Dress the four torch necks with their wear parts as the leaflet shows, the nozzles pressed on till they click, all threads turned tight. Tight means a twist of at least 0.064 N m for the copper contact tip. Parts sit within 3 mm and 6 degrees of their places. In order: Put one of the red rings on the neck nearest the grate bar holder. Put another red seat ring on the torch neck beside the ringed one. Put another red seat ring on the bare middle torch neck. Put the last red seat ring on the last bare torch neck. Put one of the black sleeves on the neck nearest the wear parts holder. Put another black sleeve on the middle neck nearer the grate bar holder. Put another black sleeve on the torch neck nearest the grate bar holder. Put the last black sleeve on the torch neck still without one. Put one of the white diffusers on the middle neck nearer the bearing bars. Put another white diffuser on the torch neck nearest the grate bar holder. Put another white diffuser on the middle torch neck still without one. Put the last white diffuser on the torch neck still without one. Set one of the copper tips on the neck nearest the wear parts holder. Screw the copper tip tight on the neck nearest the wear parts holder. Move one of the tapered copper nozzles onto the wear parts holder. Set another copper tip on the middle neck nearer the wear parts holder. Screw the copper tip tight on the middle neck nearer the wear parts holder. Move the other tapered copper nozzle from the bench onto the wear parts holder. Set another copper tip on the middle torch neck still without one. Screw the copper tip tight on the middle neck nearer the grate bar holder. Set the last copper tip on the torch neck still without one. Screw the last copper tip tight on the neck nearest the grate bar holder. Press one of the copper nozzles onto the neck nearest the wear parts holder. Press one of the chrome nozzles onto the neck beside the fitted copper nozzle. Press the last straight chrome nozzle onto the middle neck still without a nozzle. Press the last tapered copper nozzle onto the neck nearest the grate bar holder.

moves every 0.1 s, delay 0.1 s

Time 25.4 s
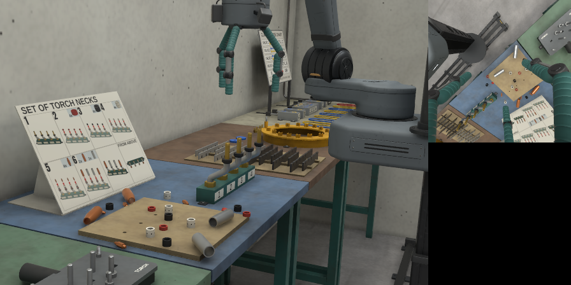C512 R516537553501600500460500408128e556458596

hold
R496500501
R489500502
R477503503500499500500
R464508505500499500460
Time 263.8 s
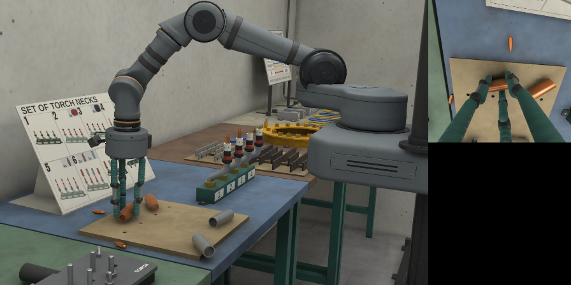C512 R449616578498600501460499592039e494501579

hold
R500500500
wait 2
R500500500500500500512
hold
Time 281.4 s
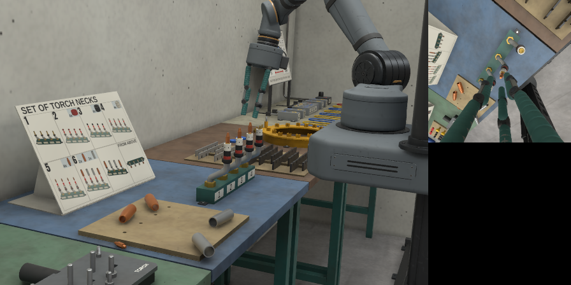C512 R527566664484598491554517583030e571473625

R499499499506489492500
R500499499505492493500
R500499500503494495500
R500499500502496497500
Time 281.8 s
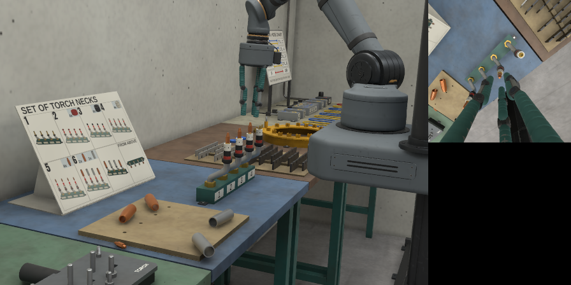C512 R527565664497600498540503591030e566472622

R500500500501498498500
hold
hold
hold
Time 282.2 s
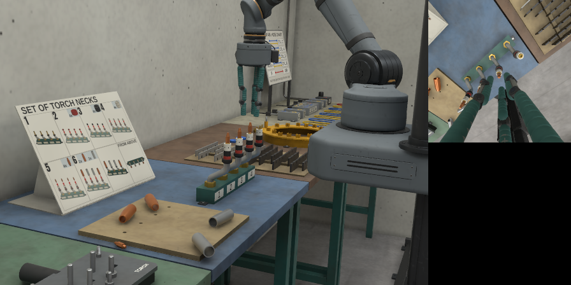C512 R527565664500600500537500593030e564472622

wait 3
R500500500500479500500
R500500500500457500500
R500500500500449499500
R500500500500449499500e502504501
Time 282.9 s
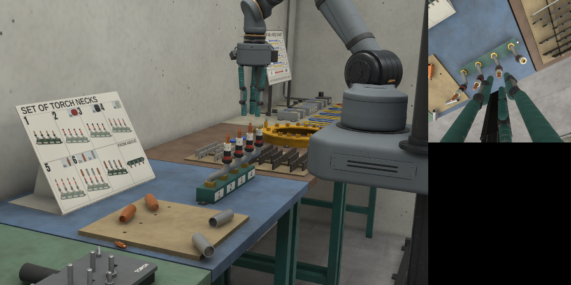C512 R527565664500600500506500600030e564471622

R500500500499449500500
R501500500499449500500
R500500500500449500500
R499500500500448500500
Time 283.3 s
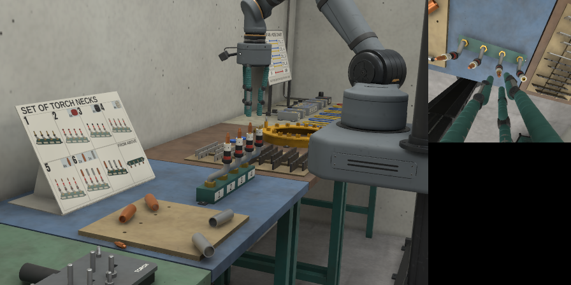C512 R527565664500600500434500576030e565472622

R500500500500448500500
R501500500500450499500
R500500500500450499500
R499500500499449500500
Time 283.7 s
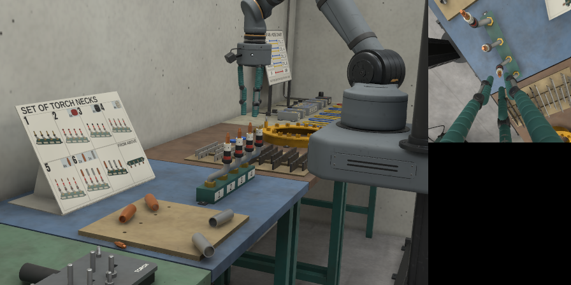C512 R527565664500600500400500507030e565472622

R500500500499449500500e503504501
R500500501500449499500
R501500500500449499500
R499500500500452500500
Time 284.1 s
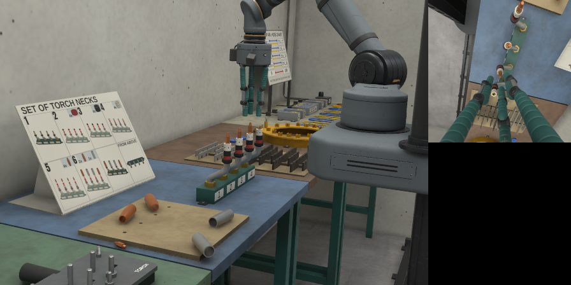C512 R527565664500600500424500436030e565473622

R499503500500468500500
R500506500500484500500
R500511499499488500500
R499515499499487500500
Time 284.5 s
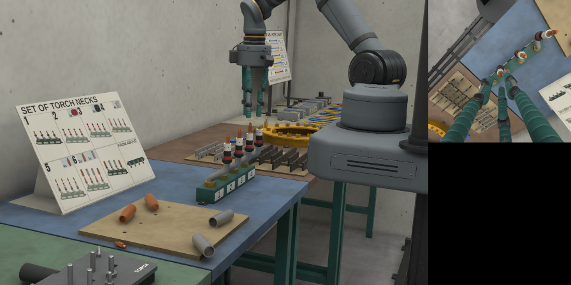C512 R527566664500600501464500407030e565473622

R499517500500485500500
R500517500500484500500
R501514500500486500500
R500512500500489501500
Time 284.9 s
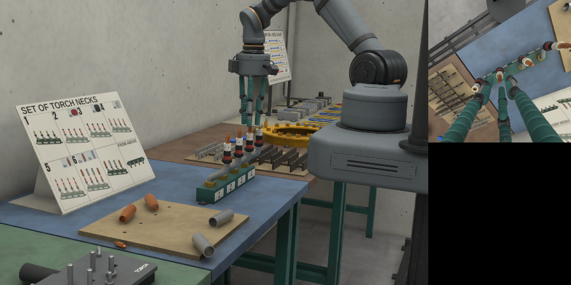C512 R527573664500600500486500401030e563475624

R500508500500493501500
R500505500500496500500
R500502500500498500500
hold
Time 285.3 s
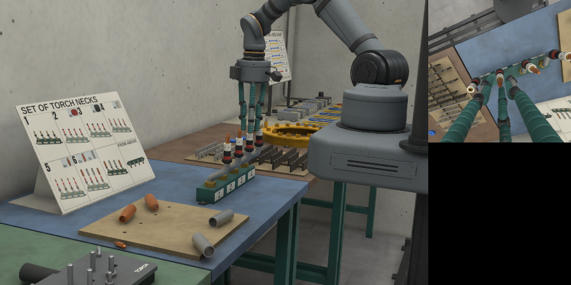C512 R527577664499600500498500400030e563477625

hold
R500500500500500500470
hold
hold
hold
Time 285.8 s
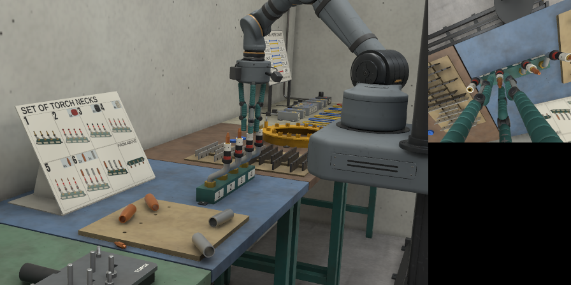C512 R527577664499600500499499400025e563477625

hold
hold
R500499500
hold
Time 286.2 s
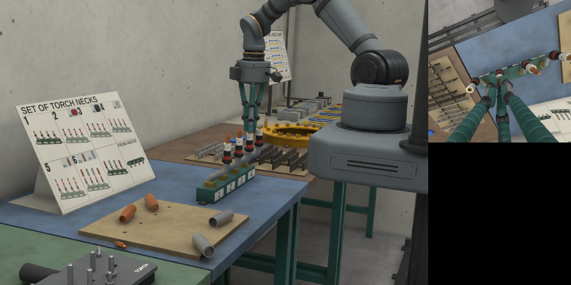C512 R527577664499600499499499400009e563477625

hold
hold
hold
hold
R500499500
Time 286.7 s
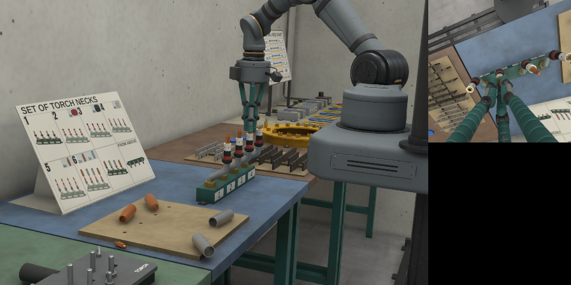C512 R527577664499600500499500400009e563477625

hold
hold
R500500500500522500500
R500500500500544500500e501502500
R500500500500551500500
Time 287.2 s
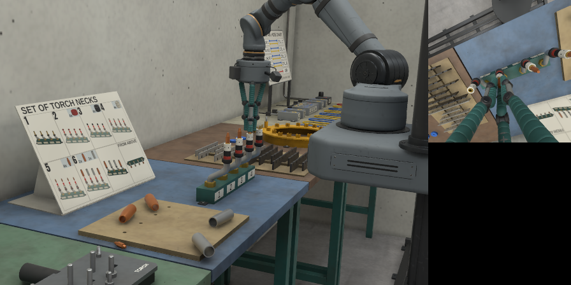C512 R527577664499600500486500401009e563477625

R500500500500551500500
R500500500500552500500
R500500500500552500500
R500500500500552500500
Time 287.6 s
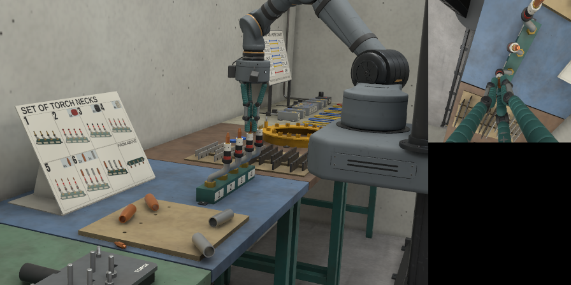C512 R527577664500600500420500440009e563477625

R500500500500551501500e502502500
R500500500500551500500
R501500500500552500500
R500499500500552500500
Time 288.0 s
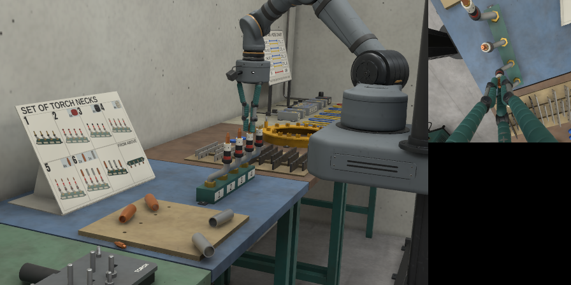C512 R527577664500600499401500513009e563477625

R500499500500552500500
R500499500500552500500
R500499500500552500500e502502500
R500499500500552500500
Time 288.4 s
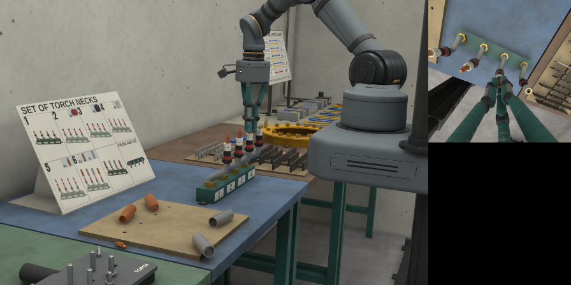C512 R527577664500600499440501580009e562477625

R500499500500552500500
R500499500500552500500
R500499500500552500500
R500499500500552500500
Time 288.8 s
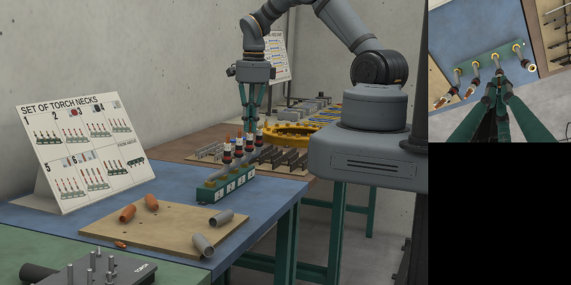C512 R527577664500600499514501599009e563477625

R500499500500548500500
R500499500500530500500e502501499
hold
hold
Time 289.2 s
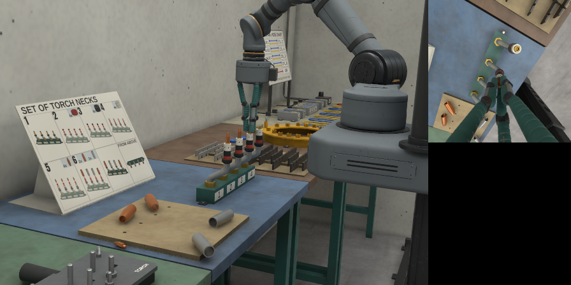C512 R527577664500600499571501570009e563477625

hold
R500499500500500500510
R500499500500500500508
hold
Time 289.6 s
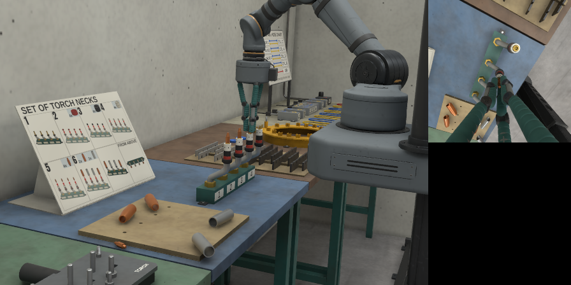C512 R527577664499600499572501569010e563477625

hold
R500500500500488500500
R500500500500467500500
R500500500500452500500
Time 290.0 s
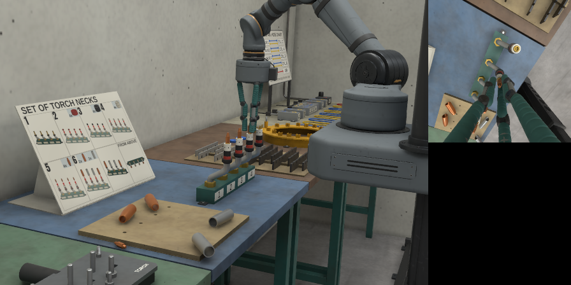C512 R527577664499600499567501574017e563477625

R501500500500447500500
R501500500500447500500
R500500500500447500500
R500500500500447500500e501502500
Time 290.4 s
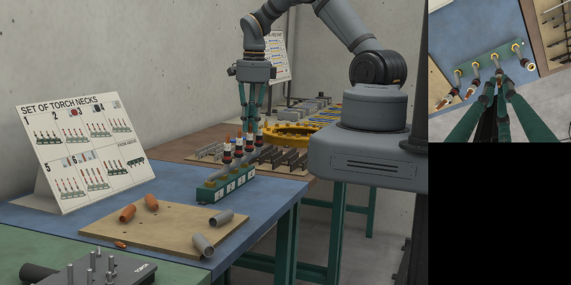C512 R527577664499600499498501600017e563476625

R500501500500447500500
R500500500500447500500
R500500500501447500500
R500500500501447500500
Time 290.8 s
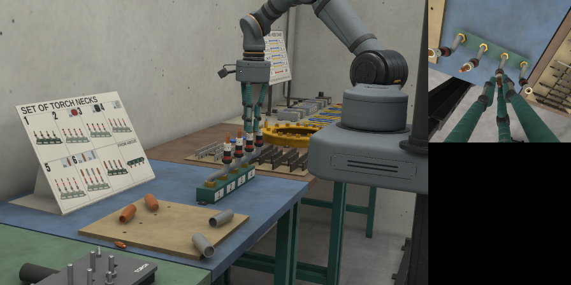C512 R527577664500600499426500567017e563477625

R500500500500447500500e501503501
R500500500500447500500
R501500500500447500500
R500500500500447500500
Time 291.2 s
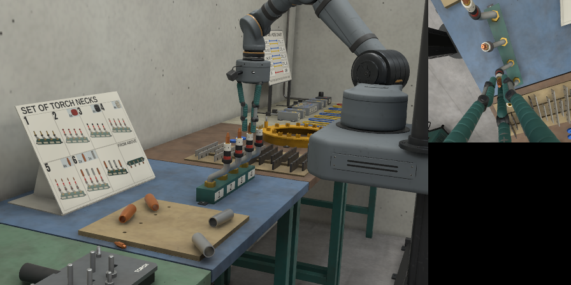C512 R527577664500600500400500493017e563477625

R499500500500448500500
R499500500500448499500
R500500500500447499500
R500500500500447500500e502502500
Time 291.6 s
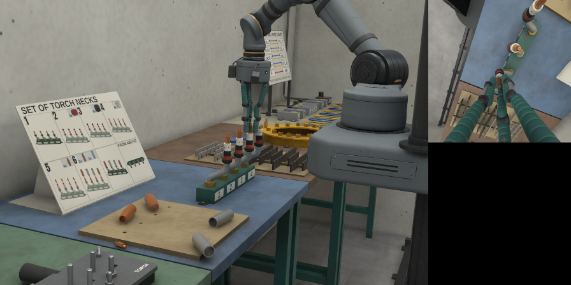C512 R527577664499600500436500423017e563476625

R501500500500447500500
R501500500500447500500
R500500500500447500500
R499500500500447500500
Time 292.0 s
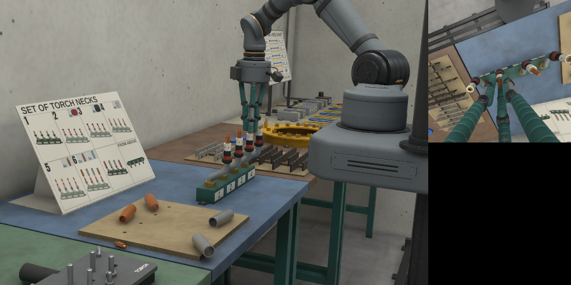C512 R527577664499600500511500401017e563477625

R500500500500447500500
R500500500500447499500e500503500
R500500500501447499500
R500500500501459500500
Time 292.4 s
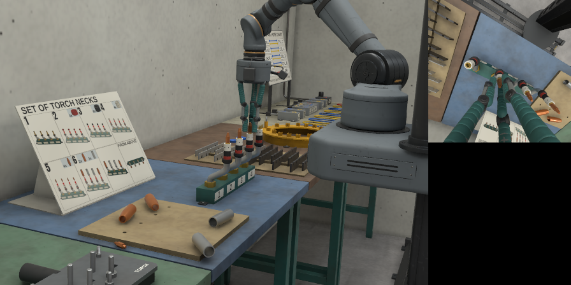C512 R527577664499600499579500439017e563477625

R500500500500481500500
hold
R500500500500500500500
R500500500
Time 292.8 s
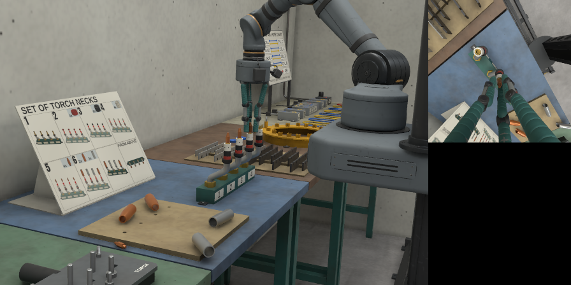C512 R527577664500600500596500472017e563477625

R500500500500500500483
hold
hold
hold
hold
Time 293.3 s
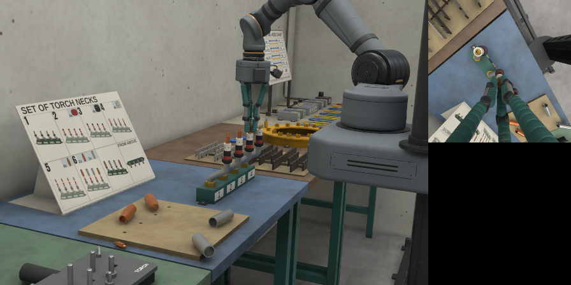C512 R527577664500600500596500472010e563477625

hold
R500500500500512500500
R500500500500534500500
R500500500500548500500
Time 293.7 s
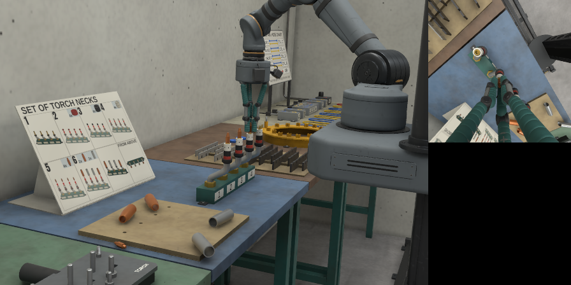C512 R527577664500600500594500465009e563477625

R500500500500552500500
R500500500500553501500e502502500
R500500500500553501500
R500500500500553501500
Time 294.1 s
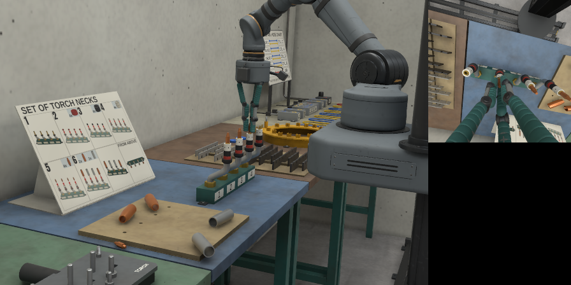C512 R527577664500600500544500410009e563477625

R500500500499553500500
R500500500499553500500
R500500500500553500500
R500500500500553500500e502502499
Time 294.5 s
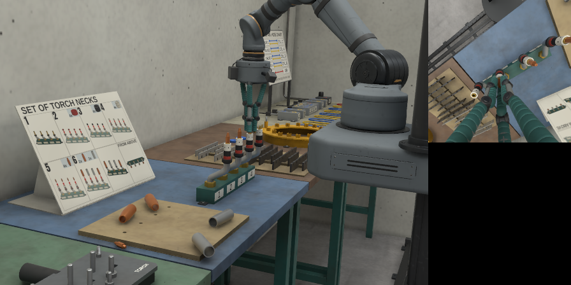C512 R527577664500600499466499406009e563477625

R500500500500553500500
R500500500500553501500
R500500500500553501500
R500500500500553500500
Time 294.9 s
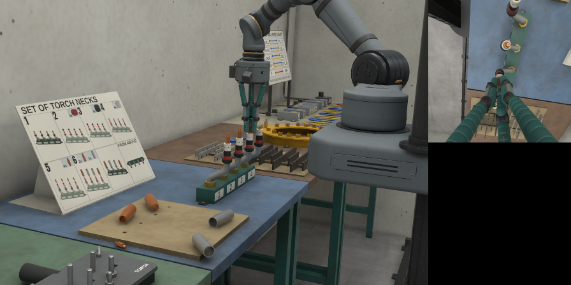C512 R527577664500600499408499460009e563477625

R500500500500553500500
R500500500500553500500e502501499
R500500500500553500500
R500500500500553500500
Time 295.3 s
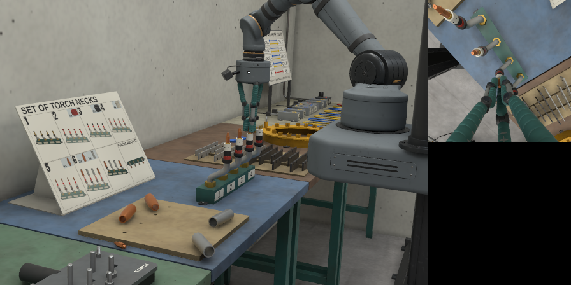C512 R527577664500600499408500538009e563477625

R500500500500553500500
R500500500500552500500
R500500500500553500500
R500500500500553500500e501502500
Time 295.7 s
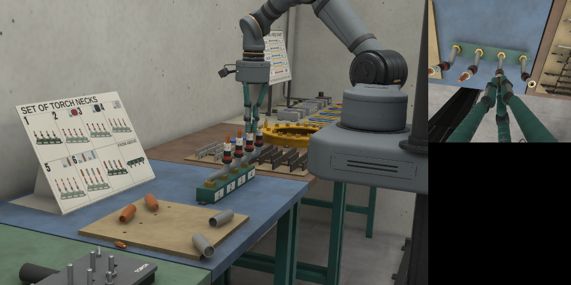C512 R527577664500600499463500593009e562477625

R500500500500553500500
R500500500500553500500
R500500500500553500500
R500500500500541500500
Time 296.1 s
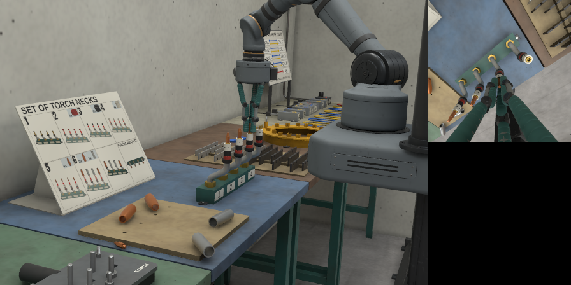C512 R527577664500600499542501591009e563477625

R500500500500519500500
R500500500500505500500
hold
hold
